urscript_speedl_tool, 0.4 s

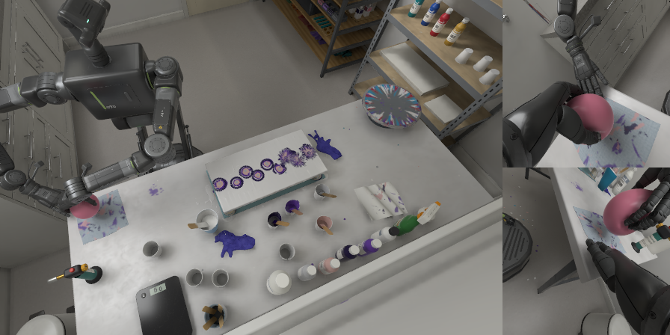R -852 1111 398, 3 100 -3, 94 -4 -33, 29, tips 56 104 74, 26 143 97, 4 153 102, -17 145 98, -40 123 85. L -700 994 353, 0 100 0, 100 0 -4, 73, tips 16 -1 124, 21 -88 126, 4 -89 125, -12 -86 122, -28 -85 109. Base. Camera 1097, 0 89 46, 100 0 0

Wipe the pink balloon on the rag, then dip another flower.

speedl(in_tool([0.000, 0.000, 0.000, 0.00, 0.00, 0.00]), a=5) # right
rq_move(217) # right
set_thumb([0.000, 0.000, 0.000]) # right
set_index([0.000, 0.000, 0.000]) # right
set_middle([0.000, 0.000, 0.000]) # right
set_ring([0.000, 0.000, 0.000]) # right
set_little([0.000, 0.000, 0.000]) # right
speedl(in_tool([-0.011, 0.021, 0.100, 0.00, 0.00, 0.00]), a=5) # left
rq_move(101) # left
set_thumb([0.000, 0.000, 0.000]) # left
set_index([0.000, 0.000, 0.000]) # left
set_middle([0.000, 0.000, 0.000]) # left
set_ring([0.000, 0.000, 0.000]) # left
set_little([0.000, 0.000, 0.000]) # left
set_base([0.000, 0.000, 0.000])
